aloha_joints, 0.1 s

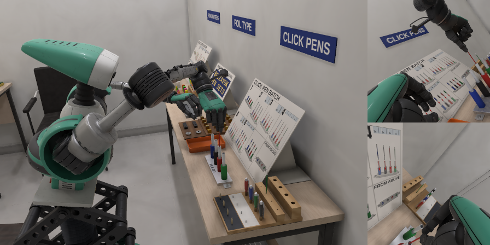R joints 144 9 -116 84 102 -108 135, 542 -73 987, 3 -6 -100, 26 -96 7, 0, tips 15 37 124, 17 51 125, 6 44 69, -10 41 62, -22 40 56. L joints 101 96 -93 130 152 -13 -63, 503 195 939, 44 -52 -74, -56 48 -67, 8, tips 15 -35 125, 21 -58 125, 4 -59 126, -12 -59 122, -28 -61 110. Torso joints 142. Base. Camera 301 -1034 1446, 11 91 -40, 98 -16 -8
[1.766, 1.681, -1.620, 2.270, 2.655, -0.222, -1.107, 0.09, 0.015, -0.035, 0.125, 0.021, -0.058, 0.125, 0.004, -0.059, 0.126, -0.012, -0.059, 0.122, -0.028, -0.061, 0.110, 2.515, 0.156, -2.031, 1.472, 1.780, -1.890, 2.362, 0.00, 0.015, 0.037, 0.124, 0.017, 0.051, 0.125, 0.006, 0.044, 0.069, -0.010, 0.041, 0.062, -0.022, 0.040, 0.056, 0.142, 0.000, 0.000, 0.000]

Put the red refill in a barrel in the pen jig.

[1.766, 1.683, -1.618, 2.271, 2.654, -0.223, -1.105, 0.09, 0.015, -0.035, 0.125, 0.021, -0.058, 0.126, 0.004, -0.059, 0.126, -0.012, -0.059, 0.122, -0.028, -0.061, 0.110, 2.501, 0.149, -2.064, 1.500, 1.783, -1.844, 2.396, 0.00, 0.015, 0.042, 0.123, 0.017, 0.047, 0.124, 0.006, 0.044, 0.069, -0.010, 0.042, 0.061, -0.021, 0.040, 0.056, 0.141, 0.000, 0.000, 0.000]
